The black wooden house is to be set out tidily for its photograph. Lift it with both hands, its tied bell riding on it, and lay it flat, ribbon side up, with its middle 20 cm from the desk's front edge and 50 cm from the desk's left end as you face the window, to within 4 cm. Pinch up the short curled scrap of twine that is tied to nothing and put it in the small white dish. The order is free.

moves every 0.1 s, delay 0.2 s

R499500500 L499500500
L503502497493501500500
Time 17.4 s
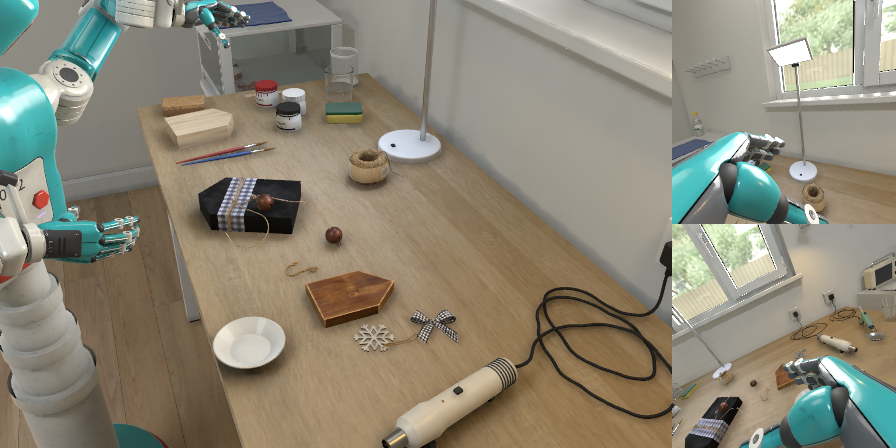C534 R430603413513526596597514482063t510492581i514569582m503570583r492570580l481569568e362621378 L458578518579560488466528410063t510508581i514431582m503430583r492430580l481431568e395578547

L509506491481502500500
L514509485471503501500
L517512481464502503500
L517514480460500505500
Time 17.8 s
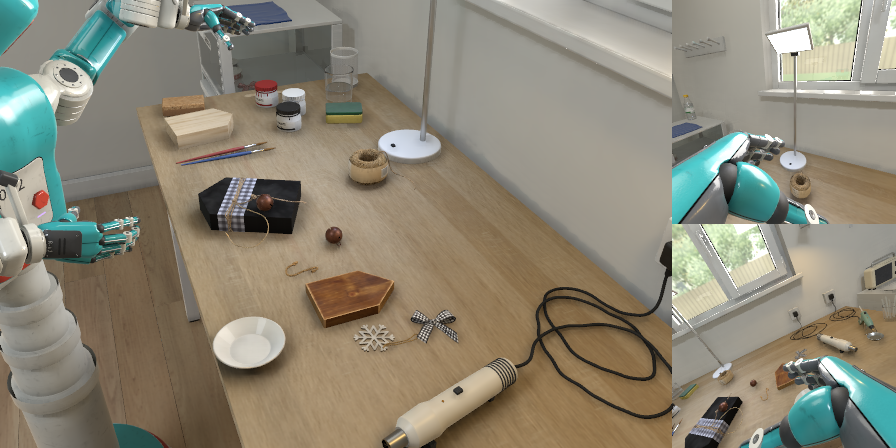C534 R430603413513526596597514482063t510492581i514569582m503570583r492570580l481569568e362621378 L462581514579555472464505407063t510508581i514431582m503430583r492430580l481431568e401581547

R498499500 L515516480459498506500
L513516480459495507500
L511516481460493509500
L510517482461492511500
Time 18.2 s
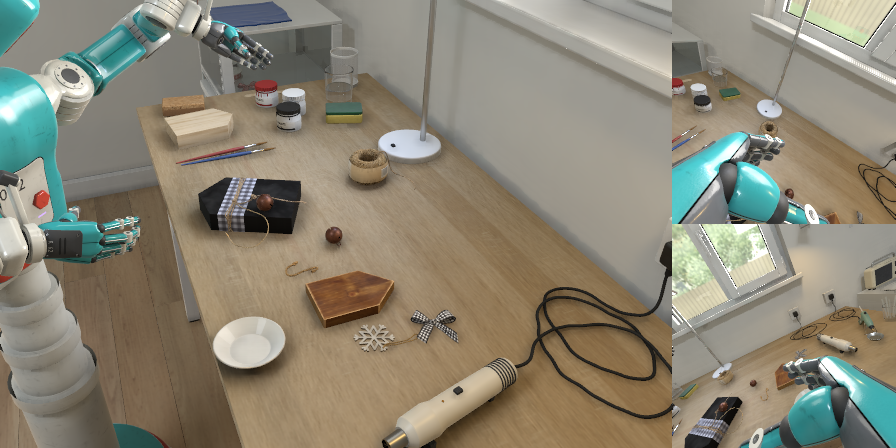C534 R430603413513526596597514482063t510492581i514569582m503570583r492570580l481569568e362620378 L470587504576536446469448421063t510508581i514431582m503430583r492430580l481431568e411590545

L509517483461491513500
L508517484462489514500
L507517485463488516500
L506518486464487517500
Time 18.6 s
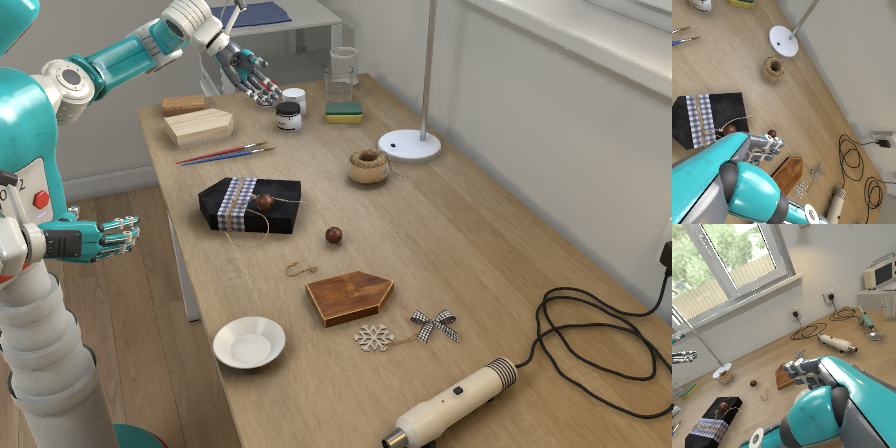C534 R430603413513526596597514482063t510492581i514569582m503570583r492570580l481569568e362620378 L475594496580517442491408461063t510508581i514431582m503430583r492430580l481431568e415594543

L505519486465486518500
L504520487466485519500
L504520488467484521500
L503520489468484522500
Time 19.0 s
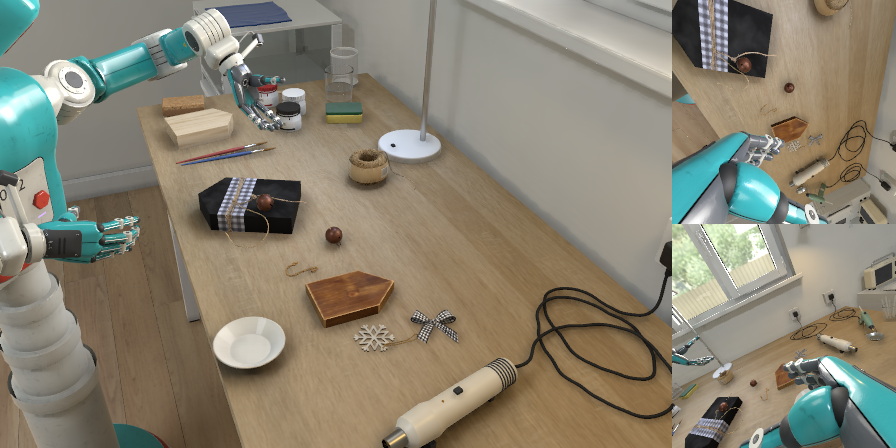C534 R430603413513526596597514482063t510492581i514569582m503570583r492570580l481569568e362620378 L478602490587510453519403514063t510508581i514431582m503430583r492430580l481431568e417598542

L502520489468484522500
L502521489469483523500e503509497
L502522490470483524500e503512496
L501522490471483524500
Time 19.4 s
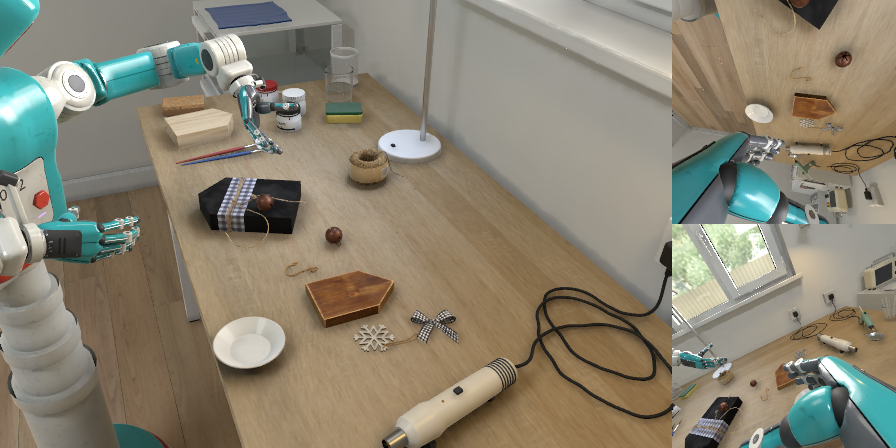C534 R430603413513526596597514482063t510492581i514569582m503570583r492570580l481569568e362620378 L480611486592522468538432562063t510508581i514431582m503430583r492430580l481431568e418602541

L500522491471483525500
L500522492472483525500
L501523492472483526500
L500524493472482526500
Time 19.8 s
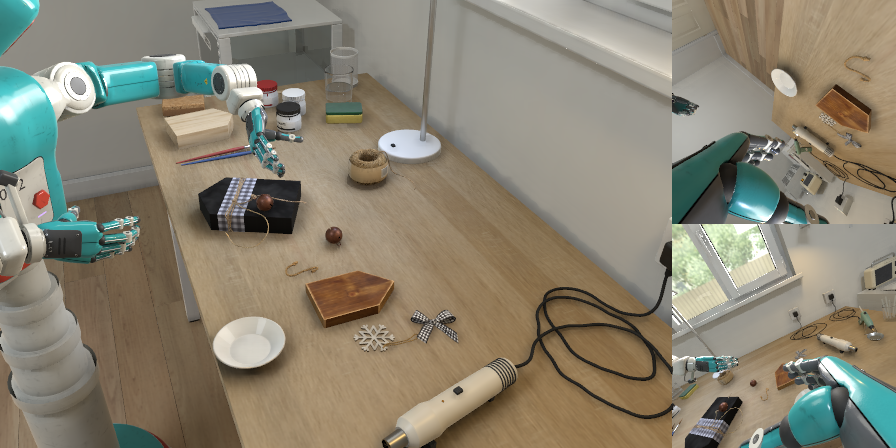C534 R430603413513526596597514482063t510492581i514569582m503570583r492570580l481569568e362620378 L481621482587543477534480592063t510508581i514431582m503430583r492430580l481431568e418608540

L500525494473482526500
L500525494473482526500
L500525494473482527500
L499526496474482526500
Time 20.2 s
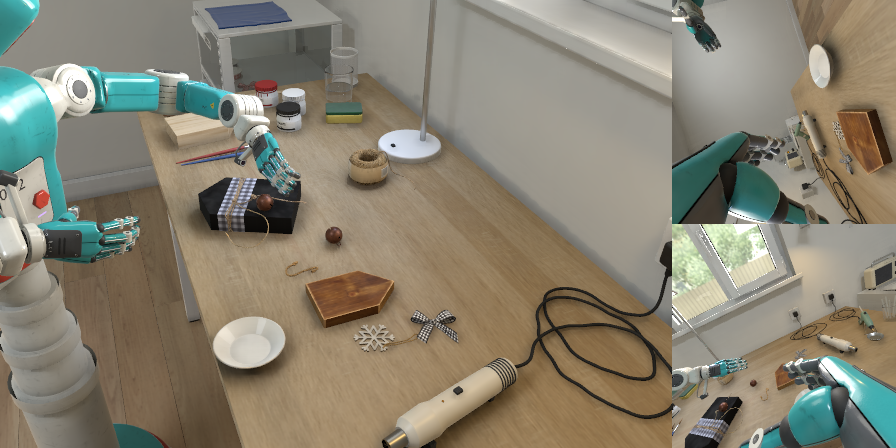C534 R430603413513526596597514482063t510492581i514569582m503570583r492570580l481569568e362620378 L482633479572565476506528596063t510508581i514431582m503430583r492430580l481431568e418615537

L499525497475483524500
L499523498477484522500
L499521499480486520500
L499518499484488516500
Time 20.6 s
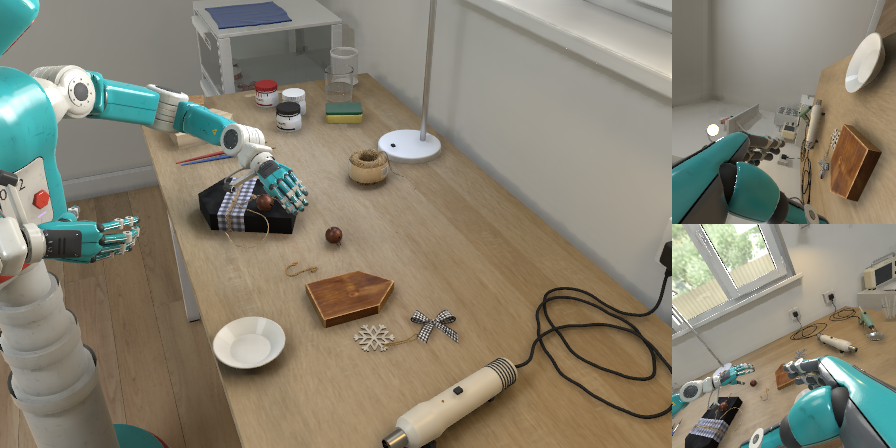C534 R430603413513526596597514482063t510492581i514569582m503570583r492570580l481569568e362620378 L482644477553577465468557576063t510508581i514431582m503430583r492430580l481431568e416623535

L499515500487490513500
L499510500491493509500
hold
hold
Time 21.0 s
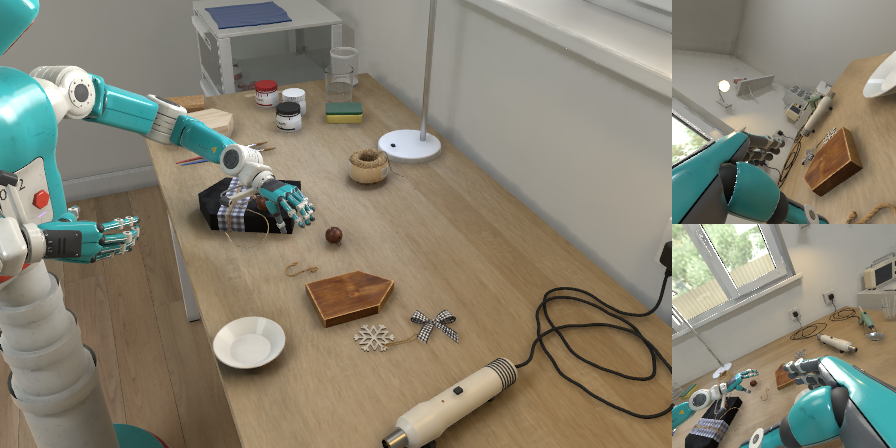C534 R430603413513526596597514482063t510492581i514569582m503570583r492570580l481569568e362620378 L481651476543579456446561557063t510508581i514431582m503430583r492430580l481431568e414626533

hold
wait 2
L498498500
L497498500
hold
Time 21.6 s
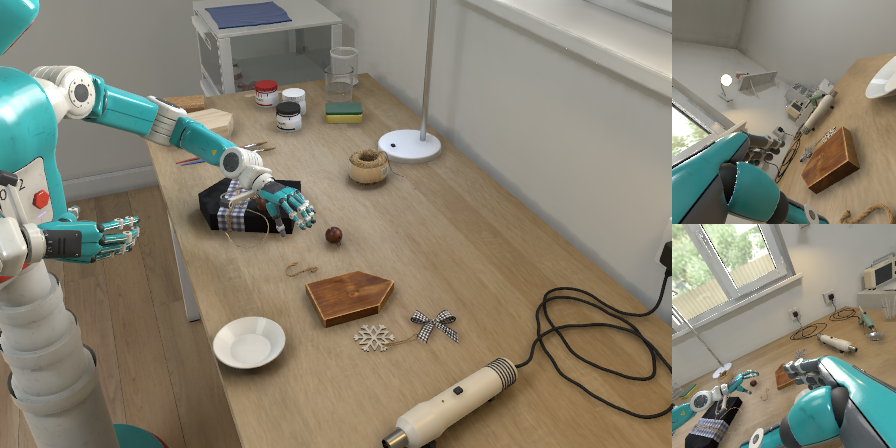C534 R430603413513526596597514483063t510492581i514569582m503570583r492570580l481569568e362620378 L481651476543579456445561557063t510508581i514431582m503430583r492430580l481431568e415626533

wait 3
Lr500507501l500502501
Li501500500m501500500r500528496l501516505
Li502500500r501542478l504535497
Lm501500500r502533465l505540478
